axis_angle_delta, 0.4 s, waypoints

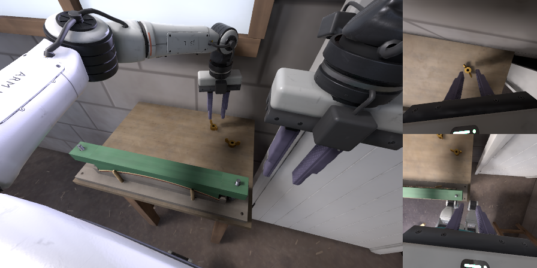R 319 -65 223, 0 0 -100, 0 -100 0, 37. L 597 117 72, 2 0 -100, 38 -93 1, 37. Base. Head 18 48. Camera 145 25 472, 63 21 -74, 32 -95 0

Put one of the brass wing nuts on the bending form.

right position: 0.0 0.0 0.0
left position: -0.4 0.7 -0.1; rotation: 0.13 0.90 -0.41 1.2
base: 0.0 0.0 0.0
head: 0.0 -0.1
